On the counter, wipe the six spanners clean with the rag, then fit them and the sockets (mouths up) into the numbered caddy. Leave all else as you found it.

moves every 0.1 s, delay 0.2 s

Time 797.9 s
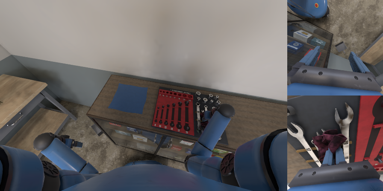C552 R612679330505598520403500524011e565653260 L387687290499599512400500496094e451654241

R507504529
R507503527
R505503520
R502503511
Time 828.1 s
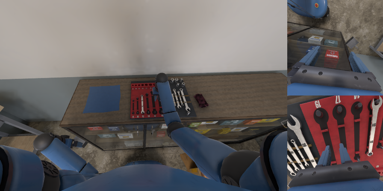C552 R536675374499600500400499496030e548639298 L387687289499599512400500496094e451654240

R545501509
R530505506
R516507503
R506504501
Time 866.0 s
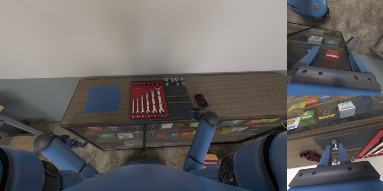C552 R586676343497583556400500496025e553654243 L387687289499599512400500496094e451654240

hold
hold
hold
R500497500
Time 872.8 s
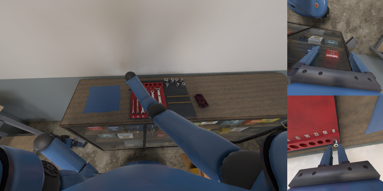C552 R481668415498582557400500496023e522619311 L387687289499599512400500496094e451654240

R562500501
R562500501
R562500501
R561500501
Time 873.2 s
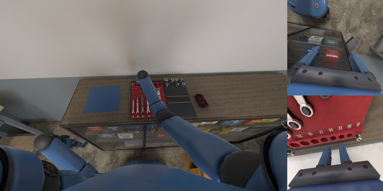C552 R506667415498582557400500496028e536629307 L387687289499599512400500496094e451654240

R561500501
R561500501
R561500500
R562500500
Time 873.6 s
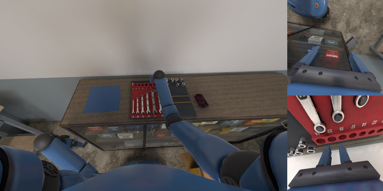C552 R533667416497582557400500496028e548634304 L387687289499599512400500496094e451654240

R562500501
R560500501
R558500501
R552501500
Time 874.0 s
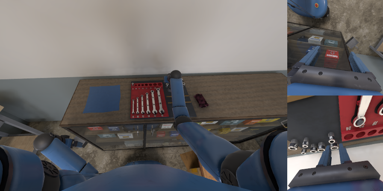C552 R560667416497582557400500496028e559634304 L387687289499599512400500496094e451654240

R536504500
R520508500
R508505500
hold
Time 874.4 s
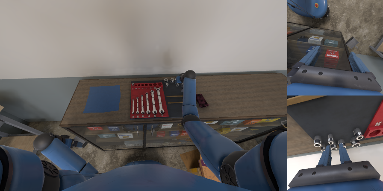C552 R579669416497582557400500496028e566633305 L387687289499599512400500496094e451654240

hold
hold
R500508500
R501517500
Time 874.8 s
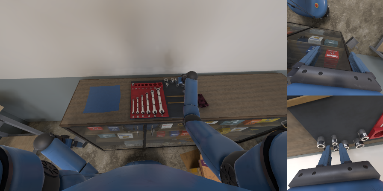C552 R581670416498582557400500496028e567633305 L387687289499599512400500496094e451654240

R500519500
R500515500500500500472
R500509499
hold
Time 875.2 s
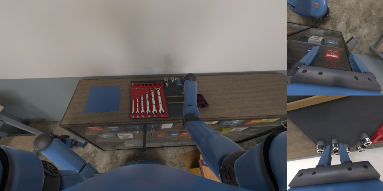C552 R581676416498582556400500496028e567633305 L387687289499599512400500496094e451654240

hold
R500499500
hold
R500497500
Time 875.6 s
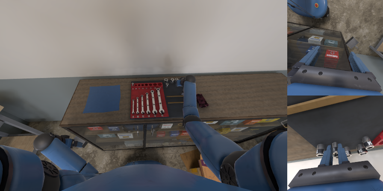C552 R581678416498582557400500496017e567633305 L387687289499599512400500496094e451654240

R500486500
R499475500
R498467500
R492467500500498500500
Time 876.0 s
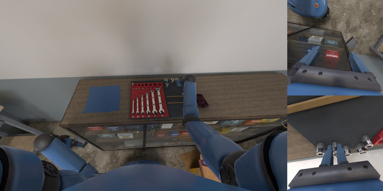C552 R581674416498582557400500496017e567633305 L387687289499599512400500496094e451654240

R473478500501493501500
R453492500503488502500
R439500500504486502500
R434502500504485502500
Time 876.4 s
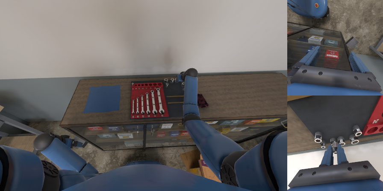C552 R569663416491581558401499486017e564633305 L387687289499599512400500496094e451654240

R433503500504484502500
R434503500504483502500
R435503499503484502500
R435502499503484502500
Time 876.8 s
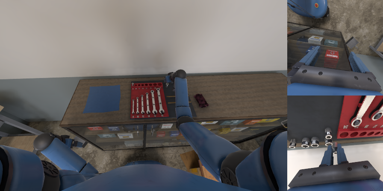C552 R544664416477578558406498466017e556635304 L387687289499599512400500496094e451654240

R434503499504484502500
R434502499504484502500
R435502498504484502500
R437502498504485502500
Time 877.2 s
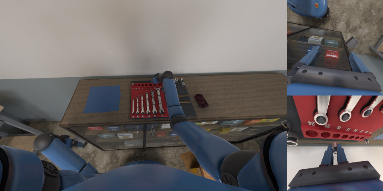C552 R515666416461574555417498444017e547632306 L387687289499599512400500496094e451654240

R448505498503487502500
R461508499502490502500
R478512499502495501500
R492513500501498500500
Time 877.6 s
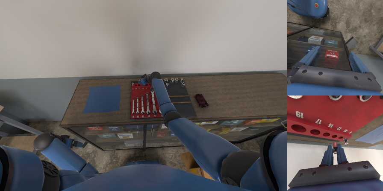C552 R490668415448571549431500428017e539628310 L387687289499599512400500496094e451654240

R499509499
hold
R501500500
hold
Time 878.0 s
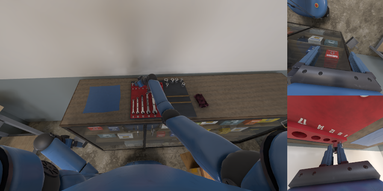C552 R485672415446570548434500425017e538627310 L387687289499599512400500496094e451654240

R500500500
R500502500
R500504500
R501503499
R502502498
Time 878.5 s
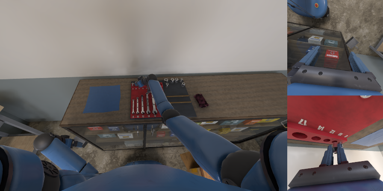C552 R486673415447570548433500425017e538627310 L387687289499599512400500496094e451654240

R501501499497500497500
R499501500493500493500
R497502502491500490500
R498504502492500490500
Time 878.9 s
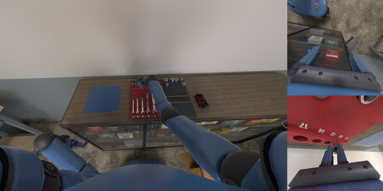C552 R486674415449573545434500425017e537624313 L387687289499599512400500496094e451654240

R499504501495500494500
R500503500498500498500
R500502499
hold
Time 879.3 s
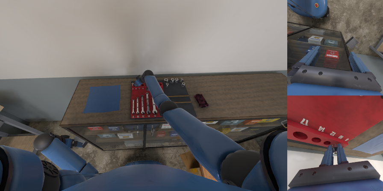C552 R485676415458582538434500425017e534616318 L387687289499599512400500496094e451654240

hold
hold
R500499501500500500510
R500499500500500500506
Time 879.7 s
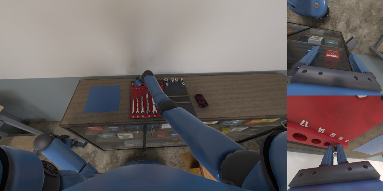C552 R485676415458582538434500425017e534617318 L387687289499599512400500496094e451654240

hold
hold
hold
R500491500
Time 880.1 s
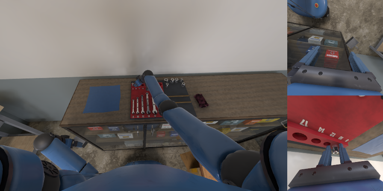C552 R485676415458582538434500425023e534617318 L387687289499599512400500496094e451654240

R501480500500500500507
R509478502500502500500
R521483503500506500500
R538491505500510500500
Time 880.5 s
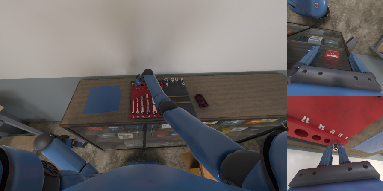C552 R487670416458582538433500426023e535618317 L387687289499599512400500496094e451654240

R554497508500514500500
R563499510500517500500
R564500510500517500500
R564500510500517500500
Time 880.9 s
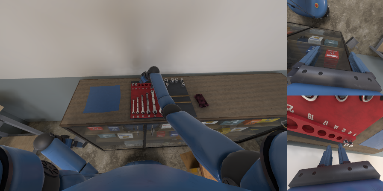C552 R505667419465582545421500438030e543624314 L387687289499599512400500496094e451654240

R563500509500517500500
R563500509500517500500
R563499509500517500500
R564500509500517499500
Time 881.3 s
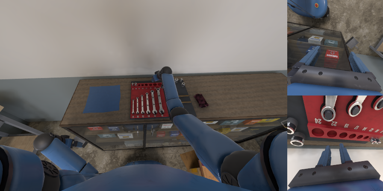C552 R533667423477582552408500461030e552626313 L387687289499599512400500496094e451654240

R564500509500517499500
R564499509500518500500
R564499508500518500500
R562500507500517500500
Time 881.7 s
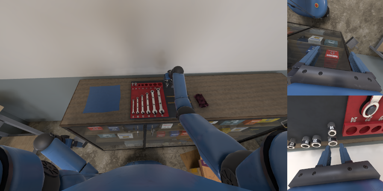C552 R561667427492582556401500486030e561624315 L387687289499599512400500496094e451654240

R559500507500515499500
R545503505500512499500
R528507503500508500500
R513507501
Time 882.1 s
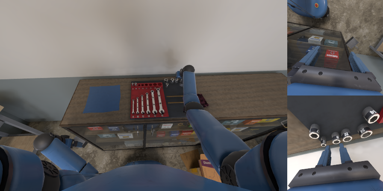C552 R588667430506582556401500510030e570618319 L387687289499599512400500496094e451654240

hold
hold
hold
hold
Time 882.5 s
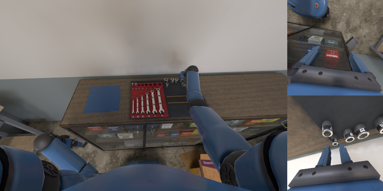C552 R593670431508582556401500515030e571616320 L387687289499599512400500496094e451654240

hold
R499500500
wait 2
R500508500500501500500
R500517500
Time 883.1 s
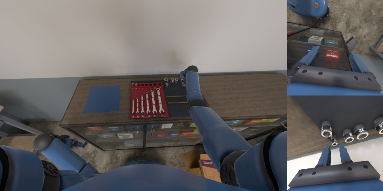C552 R592670431508582556401500515030e571616320 L387687289499599512400500496094e451654240

R500518500
R500515500500500500470
R500508500
R500502500
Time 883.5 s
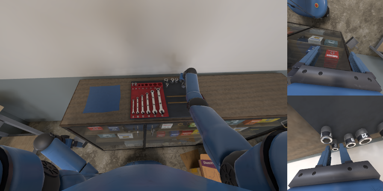C552 R592676431509583556401500516030e571615321 L387687289499599512400500496094e451654240

hold
R500498499
R500488500
R500476500
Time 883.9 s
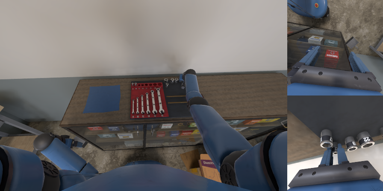C552 R592678431509583556401500516019e571614321 L387687289499599512400500496094e451654240

R499468500
R495468499500498500500
R479478497501493500500
R461489495503489500500
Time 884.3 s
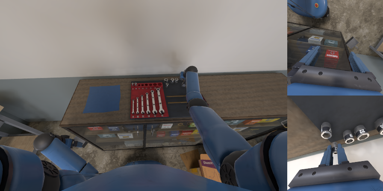C552 R592667431509583556401500516019e570617319 L387687289499599512400500496094e451654240

R447498493503486501500
R440501492503483502500
R438502491504482502500
R438503491504482501500
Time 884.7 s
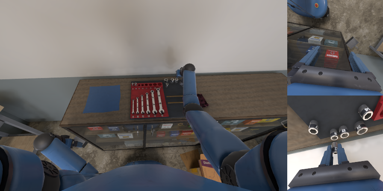C552 R570663428495580559400498494019e564625314 L387687289499599512400500496094e451654240

R438503491504482501500
R439502491503482502500
R439502491503482502500
R438502491504482502500
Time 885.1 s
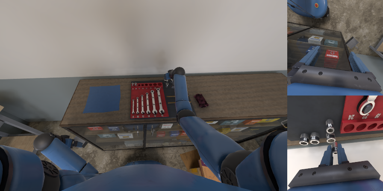C552 R546664424480577560405498470019e556630309 L387687289499599512400500496094e451654240

R438503490504482502500
R439503489503482501500
R439502489503482501500
R442502490503483502500
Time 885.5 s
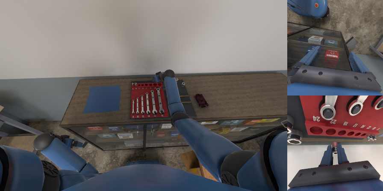C552 R519666420462573556416498445019e548631308 L387687289499599512400500496094e451654240

R453505492503487502500
R467508494502490501500
R482512496501494500500
R494513499
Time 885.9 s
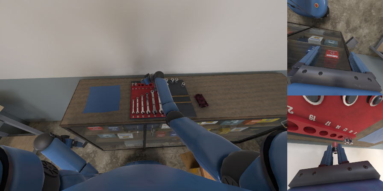C552 R496668416449570549431500428019e542628309 L387687289499599512400500496094e451654240

R499508499
R500502499
hold
hold
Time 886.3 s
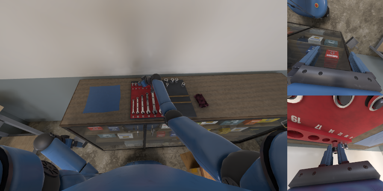C552 R493672415447570548433500426019e541628309 L387687289499599512400500496094e451654240

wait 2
R501499500
hold
R501499500
hold
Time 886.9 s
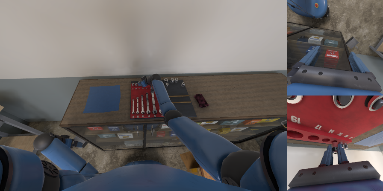C552 R493672416447570548433500426019e542628309 L387687289499599512400500496094e451654240

hold
R500500500
R500502500
R500504499501499501500
R501503498
R502502498499500500500
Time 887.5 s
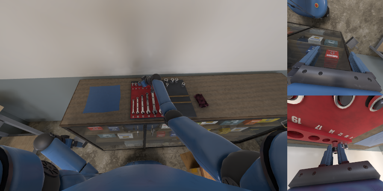C552 R493673416447570548433500425019e542628310 L387687289499599512400500496094e451654240

R501501499496500496500
R499501501493500492500
R498503502492500490500
R498504502492500491500
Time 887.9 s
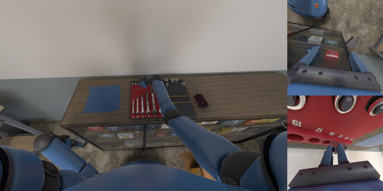C552 R493674415449573545434500425019e540625312 L387687289499599512400500496094e451654240

R499504501495500494500
R500503500
R500502500
hold
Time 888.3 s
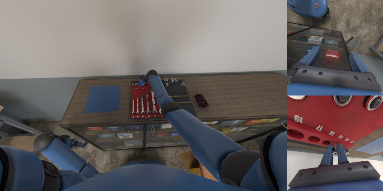C552 R493676416458582537434500425019e538619317 L387687289499599512400500496094e451654240

hold
R500500500500500500510
R500500500500500500506
hold
hold
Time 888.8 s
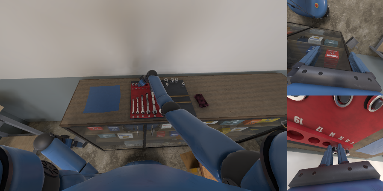C552 R492676416458582538434500425019e538619317 L387687289499599512400500496094e451654240

hold
R500491499
R501480499500500500505
R509478500500502500500
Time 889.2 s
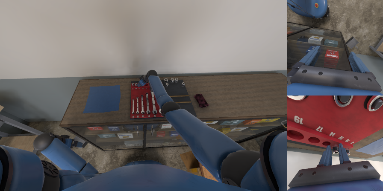C552 R492675416458582538434500425025e538619317 L387687289499599512400500496094e451654240

R520483500499504500500
R537490499499507500500
R553496500500509500500
R562500499500511500500
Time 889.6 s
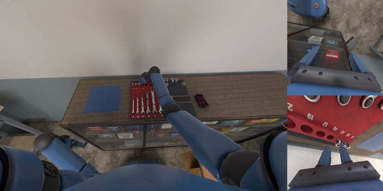C552 R502667416460583540429500429030e542623314 L387687289499599512400500496094e451654240

R564500499500511500500
R563500499500511500500
R562500500500512500500
R559501499500511500500
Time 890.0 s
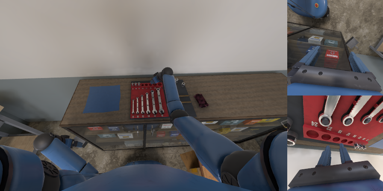C552 R529667416467583546419500442030e552630309 L387687289499599512400500496094e451654240

R556500499500510500500
R544504499500508500500
R528508500500505500500
R513507500500503499500
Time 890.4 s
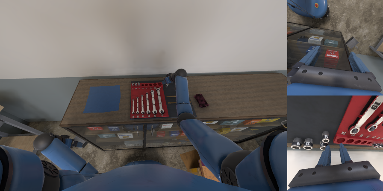C552 R553668415474582550411499455030e561632307 L387687289499599512400500496094e451654240

hold
hold
hold
R499508500
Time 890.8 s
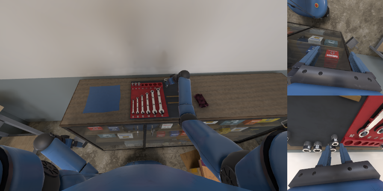C552 R556670415476583551410500457030e562632306 L387687289499599512400500496094e451654240

R500516500
R500518499
R500516499500500500470
R500509500
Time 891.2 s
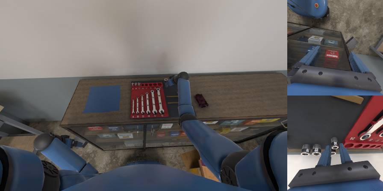C552 R556675415476583551410500457030e562633306 L387687289499599512400500496094e451654240

hold
hold
R500497499
R500487500
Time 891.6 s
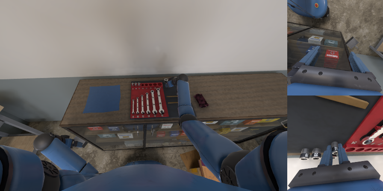C552 R556678415476583551410500457022e562633306 L387687289499599512400500496094e451654240

R498477500501499501500
R488475500501497501500
R475480500502495501500
R457488501504491502500
